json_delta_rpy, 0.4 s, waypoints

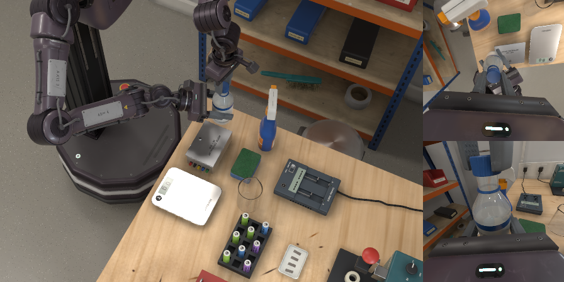R 518 -93 143, 87 43 -26, 44 -90 0, 58. L 500 -101 251, 0 0 -100, -21 -98 0, 30. Camera 894 -1031 1643, -21 46 -86, 90 44 1

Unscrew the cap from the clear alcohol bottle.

{"right": {"position": {"x": 0.5, "y": -1.4, "z": 1.2}, "grip": 0.48}, "left": {"position": {"x": -1.2, "y": 8.7, "z": 29.2}, "rotation": {"roll": 0.1, "pitch": -0.1, "yaw": -7.2}, "grip": 0.00}}
